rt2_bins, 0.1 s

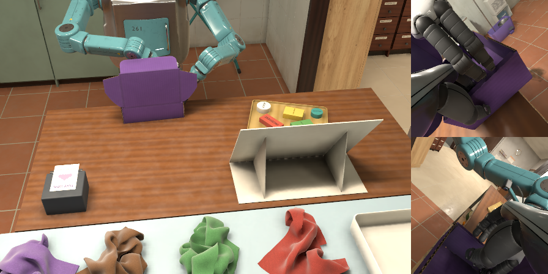R 490 93 931, 0 18 -98, -3 98 18, 24, tips 15 27 125, 21 66 125, 4 66 125. L 542 119 880, 0 -4 -100, -1 100 -4, 5, tips 16 -39 123, 21 -60 126, 4 -59 125. Base. Camera 1971 34 1866, -77 10 -63, 13 99 0

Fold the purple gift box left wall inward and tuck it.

0 128 128 125 128 128 128 190 128 128 128 128 128 128 128 128 128 128 128 128 128 128 128 255 128 128 128 128 128 128 128 128 128 128 128 128
